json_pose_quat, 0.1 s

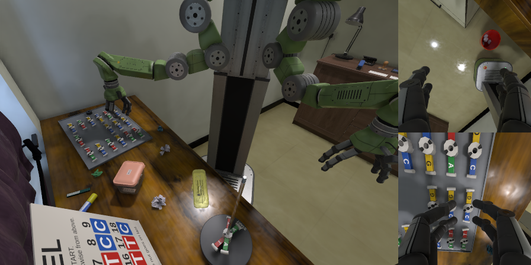R 191 -553 60, 2 5 -100, -91 40 0, 29, tips 18 -23 146, 18 23 147, -18 23 146, -18 -23 146. L 358 389 157, 0 0 -100, 0 -100 0, 126, tips 18 74 147, 18 -74 147, -18 -74 147, -18 74 147. Base. Camera 840 27 579, -76 -19 -63, -27 96 3
{"right": {"position": [0.191, -0.553, 0.060], "rotation": [0.022, -0.546, 0.837, 0.013], "gripper": 0.029, "thumb": [0.018, -0.023, 0.146], "index": [0.018, 0.023, 0.147], "middle": [-0.018, 0.023, 0.146], "ring": [-0.018, -0.023, 0.146]}, "left": {"position": [0.358, 0.389, 0.157], "rotation": [0.001, 1.000, 0.000, -0.001], "gripper": 0.126, "thumb": [0.018, 0.074, 0.147], "index": [0.018, -0.074, 0.147], "middle": [-0.018, -0.074, 0.147], "ring": [-0.018, 0.074, 0.147]}, "base": [0.000, 0.000, 0.000]}

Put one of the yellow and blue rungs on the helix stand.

{"right": {"position": [0.181, -0.556, 0.052], "rotation": [0.022, -0.554, 0.832, 0.017], "thumb": [0.019, -0.023, 0.146], "middle": [-0.018, 0.023, 0.147], "ring": [-0.018, -0.024, 0.146]}, "left": {"position": [0.358, 0.389, 0.156]}}
